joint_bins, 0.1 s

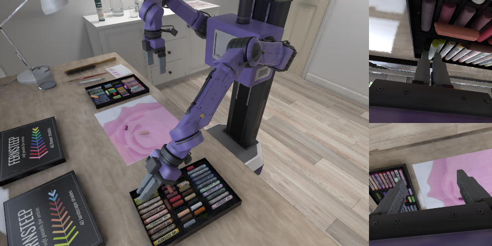R joints 131 22 65 90 96 102 -154, 485 -59 175, 0 0 -100, 0 100 0, 94. L joints 114 5 -21 53 64 -34 -43, 777 376 36, 67 -5 -74, 7 100 0, 10. Torso joints 567. Camera 882 728 581, -44 -63 -64, -82 57 0

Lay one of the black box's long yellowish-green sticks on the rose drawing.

128 128 128 128 128 128 128 255 128 128 128 128 128 128 128 24 128
